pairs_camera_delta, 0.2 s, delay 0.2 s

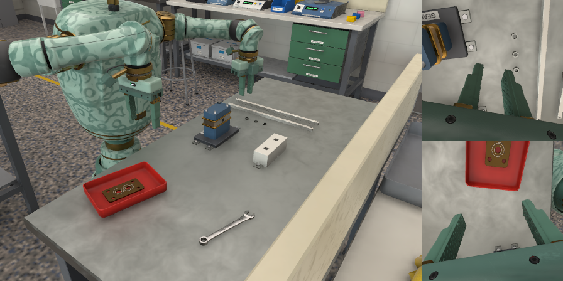R -179 -57 908, 0 86 51, -83 -29 48, 74. L 128 -183 1255, -1 86 51, 84 -27 48, 25. Base. Camera 629, 0 -86 -51

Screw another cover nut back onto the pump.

R: position x=+0 y=+0 z=+0 | L: position x=+36 y=+17 z=+29 rotation rx=+0.4 ry=-40.9 rz=-24.5 | base forward=+0 left=+0 turn_left=+0.0
